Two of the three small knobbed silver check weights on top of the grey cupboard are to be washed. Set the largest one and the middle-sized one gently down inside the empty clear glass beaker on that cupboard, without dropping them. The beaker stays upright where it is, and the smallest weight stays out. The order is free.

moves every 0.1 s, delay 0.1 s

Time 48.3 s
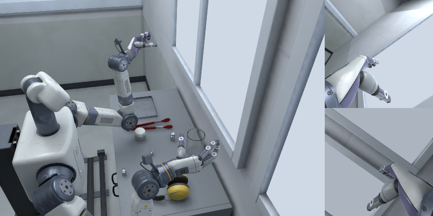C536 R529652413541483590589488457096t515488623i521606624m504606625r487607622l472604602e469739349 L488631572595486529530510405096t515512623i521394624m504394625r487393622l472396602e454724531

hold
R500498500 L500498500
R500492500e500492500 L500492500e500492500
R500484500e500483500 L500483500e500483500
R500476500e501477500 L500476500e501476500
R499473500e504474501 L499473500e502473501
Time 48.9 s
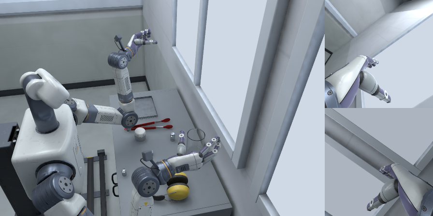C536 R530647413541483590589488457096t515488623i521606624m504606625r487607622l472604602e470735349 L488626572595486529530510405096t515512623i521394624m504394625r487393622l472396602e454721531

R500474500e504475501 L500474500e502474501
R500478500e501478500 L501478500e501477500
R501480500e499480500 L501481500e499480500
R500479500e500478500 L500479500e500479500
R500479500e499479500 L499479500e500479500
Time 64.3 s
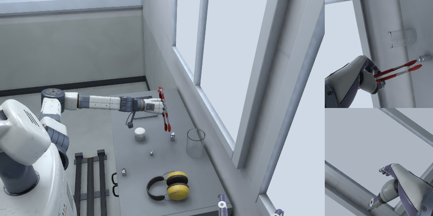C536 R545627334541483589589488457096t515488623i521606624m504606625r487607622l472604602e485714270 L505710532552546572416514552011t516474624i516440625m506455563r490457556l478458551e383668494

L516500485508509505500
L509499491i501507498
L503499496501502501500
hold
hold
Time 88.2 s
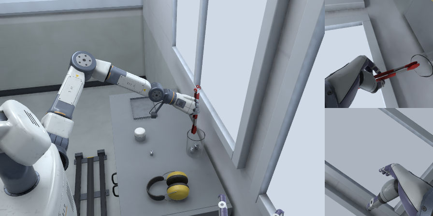C536 R545627334541483589589488457096t515488623i521606624m504606625r487607622l472604602e485714270 L540689504562553557432500574007t516471624i516443625m507455563r490457556l478458551e421626491

Le497506503
Le497507503
L497499501499499499500e496502502
L490496508495495497500e483511507
L481495516491490495500e473518510
L471501525486485493500
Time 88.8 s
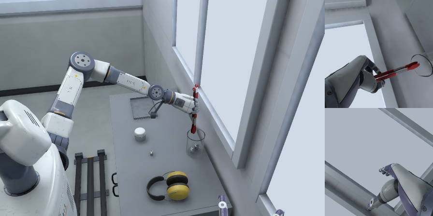C536 R545627334541483589589488457096t515488623i521606624m504606625r487607622l472604602e485714270 L539689505562553558431503572007t516471624i516443625m507455563r490457556l478458551e420627492

L462507533482479491500
L458515536478476490500
L463517530480478491500
L472512526483480491500e464561502
L476513521483481491500e467582496
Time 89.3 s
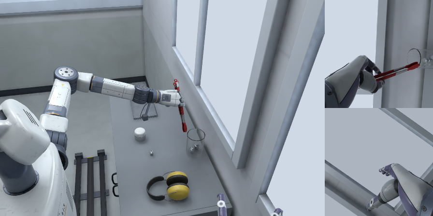C536 R545627334541483590589488457096t515488623i521606624m504606625r487607622l472604602e485714270 L522694520551563559414532540007t515471624i516443625m507455563r490457556l478458551e400646497

L477514520483481491500e474582490
L476514521483481492500e483567486
L475513522484481492500e487554484
L476512521484481491500e491547483
L478512520483480491500
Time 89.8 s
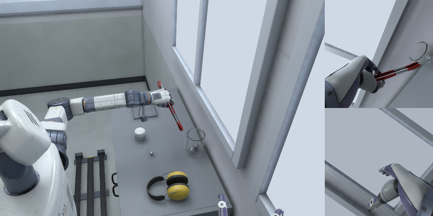C536 R545627334541483590589488457096t515488623i521606624m504606625r487607622l472604602e485714270 L509701531542573554414551498007t515471624i516443625m507455563r490457556l478458551e388681493

L479512520483480491500
L479514519484481491500
L478516519483480491500t501492498
L479517519483480492500
L480517519483481492500
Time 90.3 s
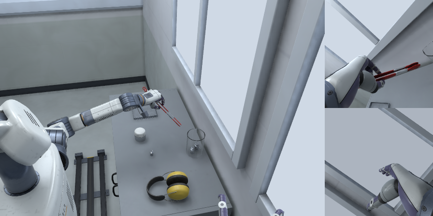C536 R545627334541483590589488457096t515488623i521606624m504606625r487607622l472604602e485714270 L498709540537582543432556453007t515471624i516443625m507455563r490457556l478458551e387701483

L480519518484481491500
L480521518484480491500
L481523517483480492500
L482524517483481492500
L482527516483481491500
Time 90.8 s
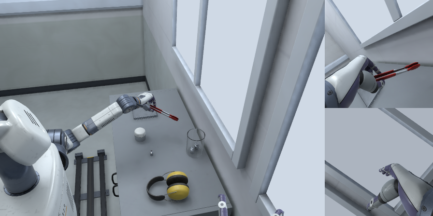C536 R545627334541483589589488457096t515488623i521606624m504606625r487607622l472604602e485714270 L488720549538588530462544419007t515471624i516443625m507455563r490457556l478458551e392713475

L483529515484481491500
L485533514483481492500e516513489
L486535513483481492500e517511491
L488537511484481492500e517510490
L490538508486482493500
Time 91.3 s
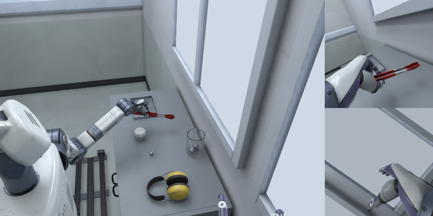C536 R545627334541483589589488457096t515488623i521606624m504606625r487607622l472604602e485714270 L481737556544588516497519402007t515470624i516443625m507455563r490457556l478458551e400721469

L493536506488485494500
L496534503490488495500
L498530502493492497500
L499525501496496498500
L499519500
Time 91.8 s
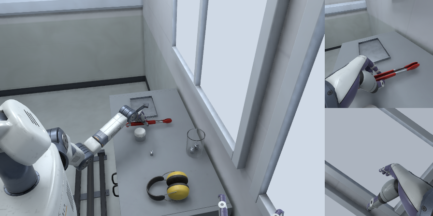C536 R545627334541483589589488457096t515488623i521606624m504606625r487607622l472604602e485714270 L478754558549587510519500402007t515470624i516443625m507455563r490457556l478458551e408725464

L499513500
L499506500
hold
hold
hold
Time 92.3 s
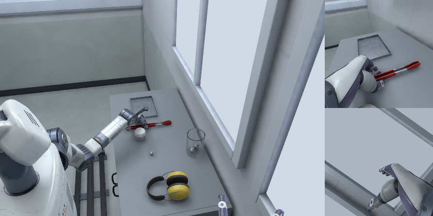C536 R545627334541483589589488457096t515488623i521606624m504606625r487607622l472604602e485714270 L478759558549587510520500402006t515470624i516443625m507455563r490457556l478458551e409726463

Lt501495499i501504499
Lt500499500i500501500
Lt500502500i500498500
Lt500503500i499497500
Lt500504499i499492499m500500501r500500501l500500501
Lt501516499i500479499m500502504r500500503l501502503
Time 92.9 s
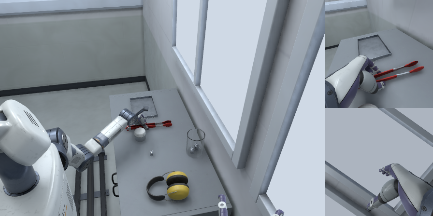C536 R545627334541483589589488457096t515488623i521606624m504606625r487607622l472604602e485714270 L478759558549587510520500402014t515476625i516439626m507455563r490457556l478458551e409726463

Lt501518499i500476498m500503505r500501504l500501503
Lt501516499i501479498m499502508r500502507l501502506
Lt500503500i500494500m499500506r500501504l500501505
Lt500496501i500503501m500499505r499500504l500500505
Lt500493501m500499503r499500503l500500505
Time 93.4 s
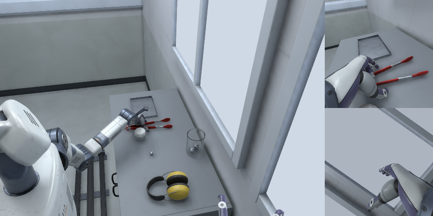C536 R545627334541483589589488457096t515488623i521606624m504606625r487607622l472604602e485714270 L478759558549587510520500402046t515496624i515411624m506457571r490459563l479461557e409726463

Li500504501r500501504l501500505
Ll501501502
Lr500501503
Lr500500502
Ll500500498
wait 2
L501498500r500499500
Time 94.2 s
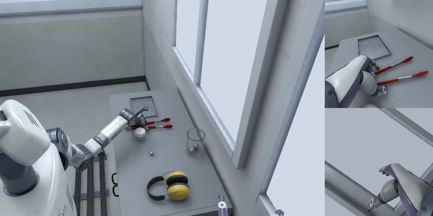C536 R545627334541483589589488457096t515488623i521606624m504606625r487607622l472604602e485714270 L478759558549587510520500402037t515488625i515418626m506456574r490460567l479461560e409726463

L501488500
L499474500r500500499
L494460499r500500499
L488455498
L482457496r500500499e483494507
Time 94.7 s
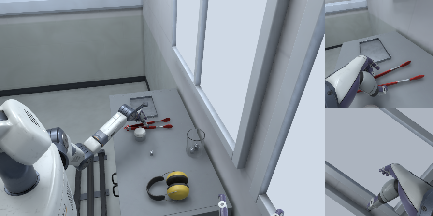C536 R545627334541483589589488457096t515488623i521606624m504606625r487607622l472604602e485714270 L477749558549587510520500402037t515489625i515418626m506456574r490460567l479461560e408725465

L478464495
L479472496
L485481497
L492490498
hold
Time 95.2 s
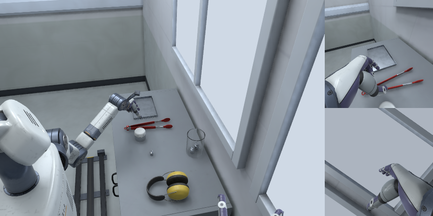C536 R545627334541483590589488457096t515488623i521606624m504606625r487607622l472604602e485714270 L468732556549587510520500402037t515489625i515418626m506456574r490460566l479461560e400723467

hold
hold
hold
hold
hold
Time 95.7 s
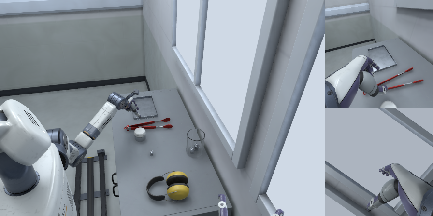C536 R545627334541483589589488457096t515488623i521606624m504606625r487607622l472604602e485714270 L467732556549587510520500402037t515489625i515418626m506456574r490460566l479461560e400723467

hold
hold
hold
hold
hold
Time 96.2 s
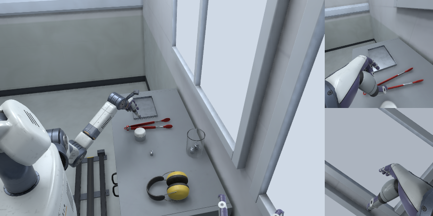C536 R545627334541483589589488457096t515488623i521606624m504606625r487607622l472604602e485714270 L467732556549587510520500402037t515489625i515418626m506456574r490460566l479461560e400723467

done
